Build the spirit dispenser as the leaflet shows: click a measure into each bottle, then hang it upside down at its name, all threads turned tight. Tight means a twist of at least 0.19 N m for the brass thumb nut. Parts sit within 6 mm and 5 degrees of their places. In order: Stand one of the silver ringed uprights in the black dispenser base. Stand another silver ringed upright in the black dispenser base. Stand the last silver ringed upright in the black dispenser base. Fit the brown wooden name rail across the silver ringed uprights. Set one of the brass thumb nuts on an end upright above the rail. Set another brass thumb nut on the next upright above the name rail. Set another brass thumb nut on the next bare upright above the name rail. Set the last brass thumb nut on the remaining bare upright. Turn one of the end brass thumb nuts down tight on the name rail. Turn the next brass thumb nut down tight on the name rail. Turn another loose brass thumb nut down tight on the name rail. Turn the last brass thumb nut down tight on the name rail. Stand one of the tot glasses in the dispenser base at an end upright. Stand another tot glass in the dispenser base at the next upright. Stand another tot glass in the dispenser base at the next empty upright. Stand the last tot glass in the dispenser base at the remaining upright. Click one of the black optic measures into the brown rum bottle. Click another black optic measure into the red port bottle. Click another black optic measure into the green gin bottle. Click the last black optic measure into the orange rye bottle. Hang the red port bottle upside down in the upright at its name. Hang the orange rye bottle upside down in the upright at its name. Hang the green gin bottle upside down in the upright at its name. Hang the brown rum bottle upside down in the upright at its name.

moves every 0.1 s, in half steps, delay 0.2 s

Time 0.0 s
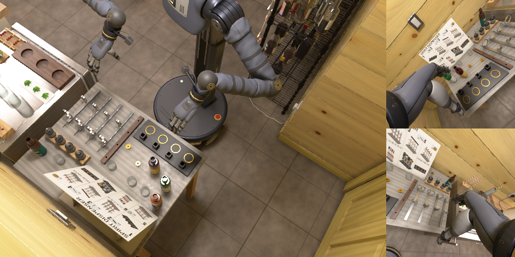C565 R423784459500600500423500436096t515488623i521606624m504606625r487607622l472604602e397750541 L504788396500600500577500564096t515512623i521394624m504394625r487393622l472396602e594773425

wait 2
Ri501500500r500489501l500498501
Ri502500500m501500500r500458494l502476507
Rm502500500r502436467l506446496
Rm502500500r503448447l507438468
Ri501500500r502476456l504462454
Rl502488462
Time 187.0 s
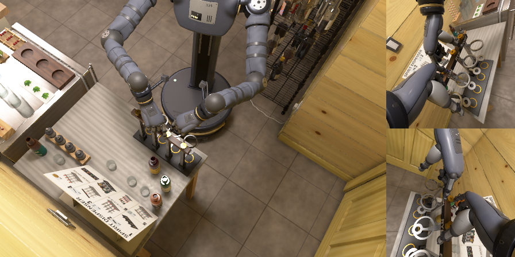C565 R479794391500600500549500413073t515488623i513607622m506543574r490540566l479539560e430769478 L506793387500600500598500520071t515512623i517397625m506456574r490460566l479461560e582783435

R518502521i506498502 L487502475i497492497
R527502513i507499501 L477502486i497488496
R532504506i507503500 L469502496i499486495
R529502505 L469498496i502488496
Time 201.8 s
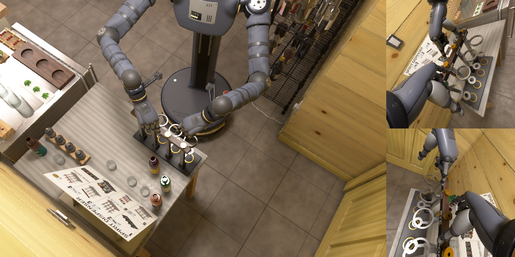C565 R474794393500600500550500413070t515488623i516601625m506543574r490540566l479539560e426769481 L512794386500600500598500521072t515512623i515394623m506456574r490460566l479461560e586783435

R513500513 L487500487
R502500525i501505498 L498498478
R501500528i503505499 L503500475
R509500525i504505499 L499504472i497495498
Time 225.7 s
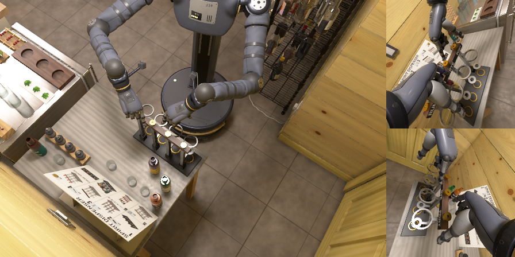C565 R458794405500600500550500413072t515488623i515606624m506543574r490540566l479539560e414770494 L498793398500600500598500521070t515512623i515398625m506456574r490460566l479461560e579785436

hold
hold
hold
hold
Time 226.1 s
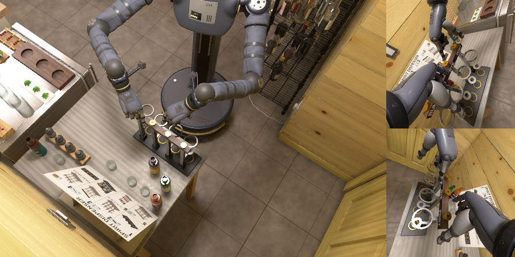C565 R458794405500600500550500413072t515488623i515606624m506543574r490540566l479539560e414770494 L497793398500600500598500521070t515512623i515398625m506456574r490460566l479461560e579785436

hold
R504498502
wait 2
R500500500 L498500501
hold
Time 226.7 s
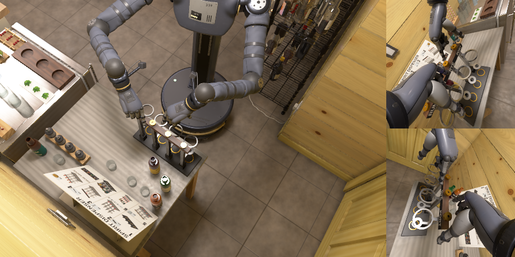C565 R458793405500600500550500413072t515488623i515606624m506543574r490540566l479539560e414770494 L497793398500600500598500521070t515512623i515398625m506456574r490460566l479461560e579785436

R502500499 L498500501
R519500488 L481498512
R540502477 L458500524
R535502487 L461500513
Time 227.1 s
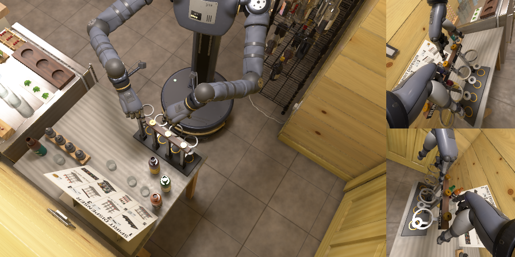C565 R458794405500600500550500413072t515488623i515606624m506543574r490540566l479539560e414770494 L497793398500600500598500521070t515512623i515398625m506456574r490460566l479461560e579785436

R515500509 L482500490
R502498522 L499500479
R498500527i502498501 L506500475i499493498
R506500527i504497502 L500502474i498490496
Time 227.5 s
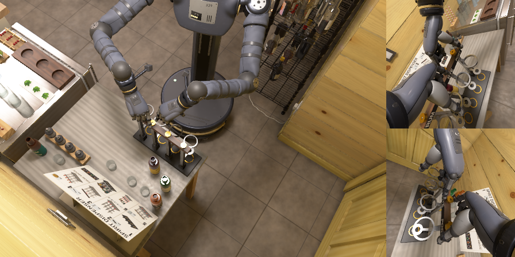C565 R464794403500600500550500413073t515488623i513607623m506543574r490540566l479539560e417771491 L490793400500600500598500520069t515512623i516400626m506456574r490460566l479461560e574784437

R515500524i505498501 L488500477i498488496
R527500516i507499501 L480500487i498486495
R534502509502496499500i508504500 L472500497500500500500i500485495
R532502506i506509498 L470498498i503488496
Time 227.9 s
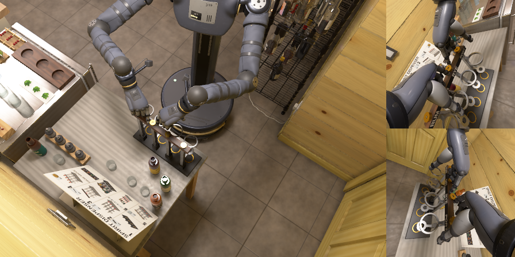C565 R464794408500600499548500412070t515488623i511601625m506543574r490540566l479539560e414771494 L490793394500600500598500521068t515512623i514403626m506456574r490460566l479461560e572782436

R527500509i503512496 L475498494i504494498
R500500522i499506498 L503498479i502502501
R465500531i497502499e470494535 L535500469i500507503
R443498496i497501499 L555500505
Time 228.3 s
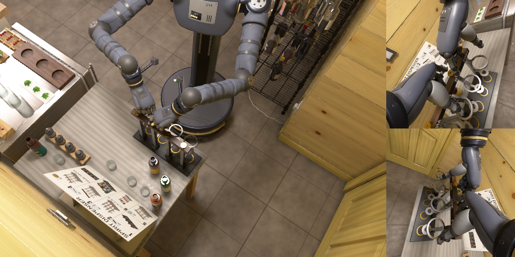C565 R470794410500600500550500413071t515488623i519604625m506543574r490540566l479539560e416772493 L485793393500600500598500521076t515512623i515387620m506456574r490460566l479461560e567779436

R441498445i498500500 L562500556i500504502
R480498435 L526500564i500502501
R527500452 L480500546
R533502484 L467500519
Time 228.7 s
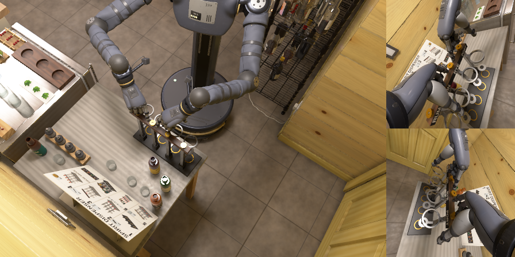C565 R460794408500600500550500413072t515488623i516606624m506543574r490540566l479539560e413771495 L494793395500600499598500521073t515512623i515393623m506456574r490460566l479461560e576783436

R515500512 L479500492
R502500525 L494498480
R499500529 L506500475
R507500526i504496502 L500502474i497493497
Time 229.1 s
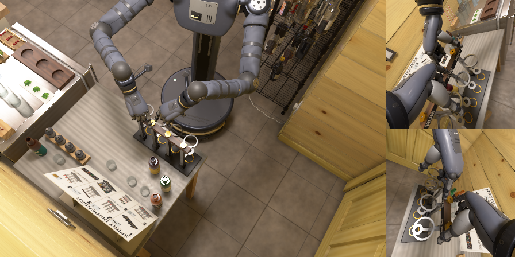C565 R464794403500600500550500413073t515488623i514608623m506543574r490540566l479539560e417770491 L490793400500600500598500521071t515512623i517398625m506456574r490460566l479461560e574784437

R515500524i505496502 L488500477i497491497
R526500519i506497502 L477500486i498488496
R535504511i508501501 L471502495i499485495
R537506505 L472500497i502488496
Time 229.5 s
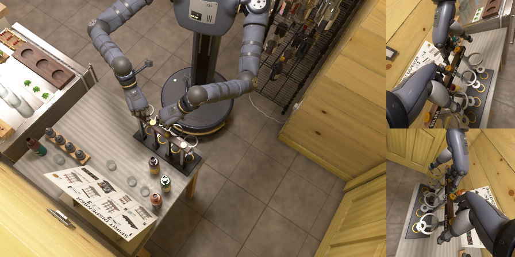C565 R464793408500600500548500412071t515488623i510603624m506543574r490540566l479539560e414771494 L490793394500600500598500521067t515512623i515404626m506456574r490460566l479461560e572782436

R529502508i505508498 L479500492i503495498
R501500521i501506498 L503498479i502500500
R467500533i498502499 L534498471i501504502
R444498498i496502499 L555500505i501503501
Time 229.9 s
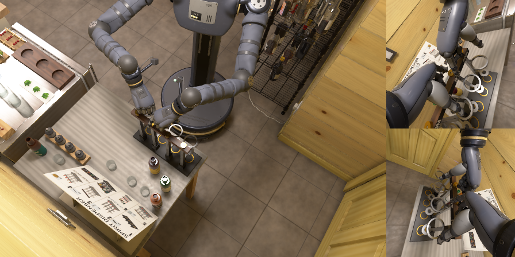C565 R470794410500600500550500413071t515488623i518604625m506543574r490540566l479539560e415772493 L485794393500600500598500521075t515512623i514389621m506456574r490460566l479461560e567779436

R440498446i497501499 L560500557
R479500433 L526502564i500501500
R528500451 L480502543
R534500483e515490479 L466500517
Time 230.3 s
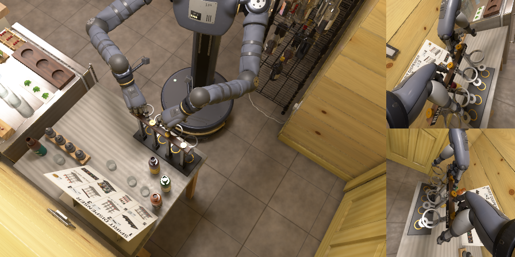C565 R460794408500600500550500413072t515488623i516605624m506543574r490540566l479539560e413771495 L494793395500600499598500521072t515512623i515394623m506456574r490460566l479461560e576784436

R515500512e497496502 L479498492
R500500526 L495498482
R499500529 L504500476i499497499
R507500526i504495503 L500502474i498493498
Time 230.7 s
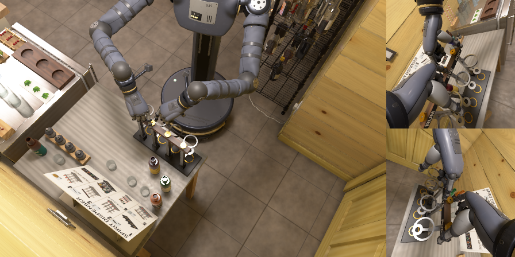C565 R464794403500600500550500413073t515488623i514608622m506543574r490540566l479539560e417770491 L491793400500600500598500521071t515512623i516397624m506456574r490460566l479461560e574784437

R515500524i505495503 L488502477i498491497
R525500517i507497502 L477500486i498489496
R535502511i508500501 L471500495i499486495
R536504508i508506499 L470498498i502487495
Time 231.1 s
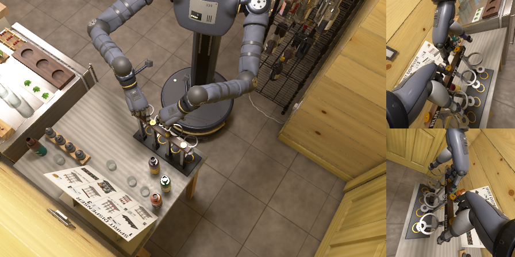C565 R464793408500600500548500412071t515488623i510604624m506543574r490540566l479539560e414771494 L491793395500600500598500521068t515512623i515403626m506456574r490460566l479461560e572782436

R530502510i505510497 L475498494
R501502521i501508497 L504498481i503494498
R468500532i497503499 L534500471i501500500
R446500497 L555500505i500503501
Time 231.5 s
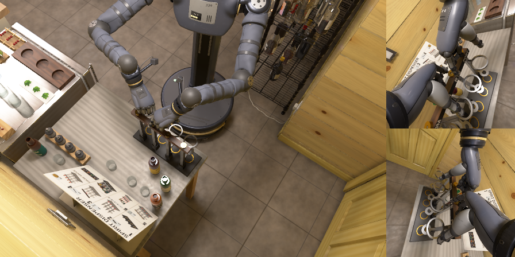C565 R470794410500600500549500413071t515488623i519603625m506543574r490540566l479539560e415771493 L485793393500600500598500521073t515512623i514392623m506456574r490460566l479461560e567779436

R440498446i497499501 L562500556
R480498435 L526502564
R527500452 L479502544
R533502484 L466500517
